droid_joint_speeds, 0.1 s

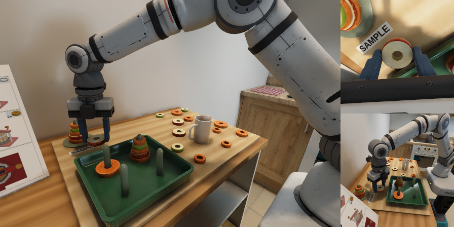R joints -35 41 73 0 66 69, 587 373 61, -1 0 -100, -56 -83 0, 51. Torso joints 457. Base. Camera 120 501 306, 69 -63 -34, -66 -75 4

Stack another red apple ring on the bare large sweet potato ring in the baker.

[-0.19, -0.45, 0.40, 0.00, 0.04, 0.27, 0.54, 0.000, 0.000, 0.000, 0.00]
